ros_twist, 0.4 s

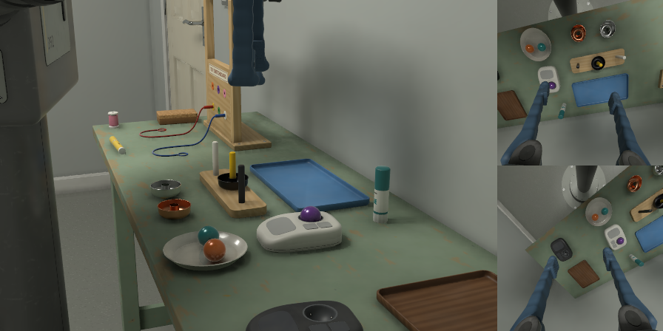R 369 -194 307, 0 0 -100, 22 98 0, 95. L 404 117 252, 0 0 -100, 12 99 0, 124. Camera 303 -968 421, 8 95 -30, 100 -8 -1

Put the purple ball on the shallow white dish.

right_twist: {linear: {x: 0.103, y: 0.168, z: -0.106}, angular: {x: 0.00, y: 0.00, z: -0.70}}
right_gripper: {position: 0.060}
left_twist: {linear: {x: -0.001, y: 0.074, z: 0.017}, angular: {x: 0.00, y: 0.00, z: 0.00}}
left_gripper: {position: 0.124}
